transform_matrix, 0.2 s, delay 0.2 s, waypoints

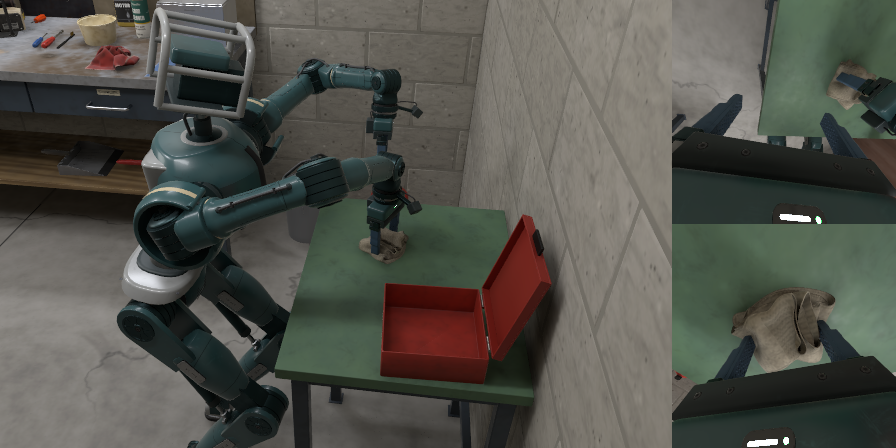R 429 95 843, 1 0 -100, -34 -94 -1, 86. L 389 292 951, 2 -22 -98, 7 -97 22, 110. Base. Camera 545 -1124 1743, -16 80 -57, 98 20 0
right matrix: 0.940 -0.341 0.012 0.429 -0.342 -0.940 0.004 0.095 0.010 -0.008 -1.000 0.843; gripper: 0.086
left matrix: 0.997 0.068 0.023 0.389 0.071 -0.974 -0.216 0.292 0.008 0.217 -0.976 0.951; gripper: 0.110
base: 0.000 0.000 0.000

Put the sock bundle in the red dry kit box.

right matrix: 0.940 -0.340 0.004 0.428 -0.340 -0.940 -0.009 0.093 0.007 0.007 -1.000 0.836; gripper: 0.069
left matrix: 0.997 0.069 0.022 0.390 0.072 -0.974 -0.214 0.292 0.007 0.215 -0.977 0.951
